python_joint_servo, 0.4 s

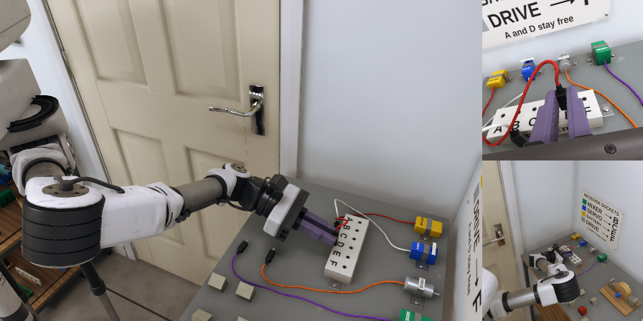R joints 66 106 -111 124 -164 80 115, 807 -180 73, 81 -52 -29, -54 -84 -1, 11. Torso joints 580. Base. Camera 623 -641 608, 4 81 -59, 99 -9 -6
arm.servo_j([1.158, 1.852, -1.943, 2.167, -2.860, 1.395, 2.009])
arm.gripper.move(0.011)
torso.move(0.580)
base.move(0.000, 0.000, 0.000)

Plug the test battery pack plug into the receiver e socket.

arm.servo_j([1.152, 1.844, -1.946, 2.140, -2.864, 1.377, 2.002])
arm.gripper.move(0.000)
